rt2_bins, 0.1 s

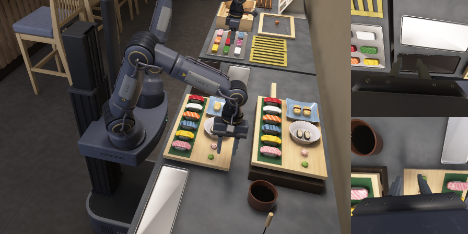R 480 -252 965, 1 -14 -99, -99 -11 0, 40. L 413 460 1031, 0 0 -100, -1 -100 0, 37. Base. Camera 477 -1025 1753, -17 74 -65, 97 25 2

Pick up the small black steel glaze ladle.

0 138 113 132 122 128 134 162 128 128 128 128 128 128 170 128 128 128
